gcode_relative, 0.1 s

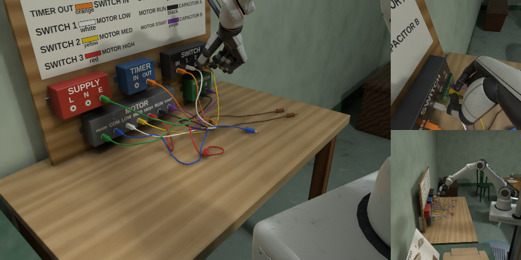R 853 -109 156, 44 45 -78, 36 -88 -30, 0, tips 27 52 154, 26 79 157, 9 64 88, -15 62 79, -32 60 72. Base. Camera -73 384 497, 79 -38 -48, -45 -89 -4

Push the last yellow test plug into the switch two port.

G91 G1 X1.0 Y0.1 Z0.7 A-0.6 B1.7 C1.6 S0.1
